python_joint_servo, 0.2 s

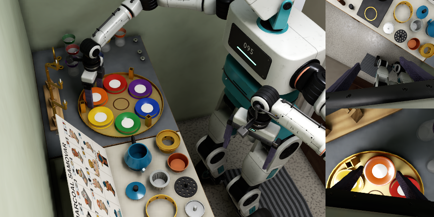R joints 80 50 -101 66 92 -70 60, 536 -404 27, 0 0 -100, -69 -72 0, 107. L joints 106 66 -87 136 108 -97 97, 300 240 258, 0 0 -100, 43 -90 0, 128. Torso joints 387. Base. Camera 957 722 1352, -36 -53 -76, -86 51 5
right.servo_j([1.388, 0.869, -1.763, 1.151, 1.599, -1.222, 1.050])
right.gripper.move(0.107)
left.servo_j([1.858, 1.150, -1.523, 2.379, 1.878, -1.699, 1.700])
left.gripper.move(0.128)
torso.move(0.387)
base.move(0.000, 0.000, 0.000)

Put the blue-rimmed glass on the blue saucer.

right.servo_j([1.397, 0.874, -1.760, 1.160, 1.598, -1.232, 1.054])
